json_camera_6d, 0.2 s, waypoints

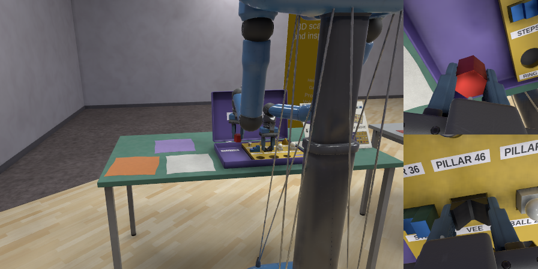R 379 76 1639, 1 96 29, 99 -5 13, 44. L 198 9 1556, 1 96 29, 92 11 -38, 36. Base. Camera 594, -1 -96 -29
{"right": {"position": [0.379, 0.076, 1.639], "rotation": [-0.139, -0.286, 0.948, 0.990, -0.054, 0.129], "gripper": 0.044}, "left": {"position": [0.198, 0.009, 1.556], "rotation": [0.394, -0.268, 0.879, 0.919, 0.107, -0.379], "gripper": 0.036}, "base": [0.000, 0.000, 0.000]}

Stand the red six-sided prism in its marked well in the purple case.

{"right": {"position": [0.378, 0.077, 1.638], "rotation": [-0.139, -0.281, 0.949, 0.990, -0.048, 0.131], "gripper": 0.051}, "left": {"position": [0.198, 0.008, 1.555], "rotation": [0.388, -0.268, 0.882, 0.922, 0.102, -0.375], "gripper": 0.026}, "base": [0.000, 0.000, 0.000]}
